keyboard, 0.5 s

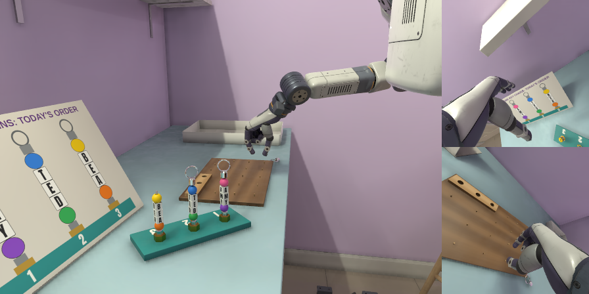R 110 284 1003, 5 99 15, -91 -2 41, 12, tips 15 28 125, 15 67 125, 6 43 75, -10 40 66, -22 39 59. L -215 -132 642, 0 100 0, 98 0 -21, 96, tips 15 12 123, 21 -106 124, 4 -106 125, -13 -107 122, -28 -104 102. Camera 364, 0 26 97, 100 2 0

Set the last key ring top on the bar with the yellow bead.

R> d52 f27 w97 i17 e14 l12
